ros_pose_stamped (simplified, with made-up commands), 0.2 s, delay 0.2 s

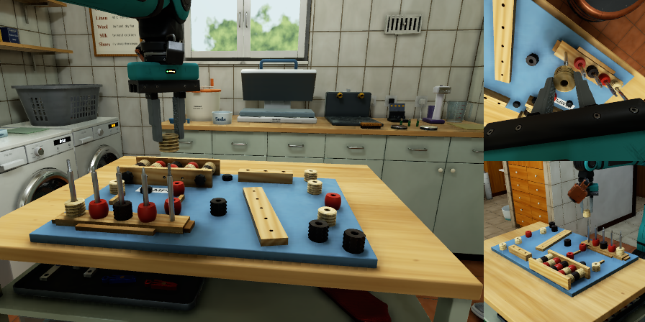R 497 -55 1082, 1 0 -100, -67 74 -1, 31. Camera -37 -218 1180, 96 6 -26, 6 -100 0
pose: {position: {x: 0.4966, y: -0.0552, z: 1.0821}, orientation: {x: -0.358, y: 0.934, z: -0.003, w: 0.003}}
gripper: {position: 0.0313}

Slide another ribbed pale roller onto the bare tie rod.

pose: {position: {x: 0.4920, y: -0.0548, z: 1.0690}, orientation: {x: -0.358, y: 0.934, z: -0.001, w: 0.000}}
gripper: {position: 0.0213}
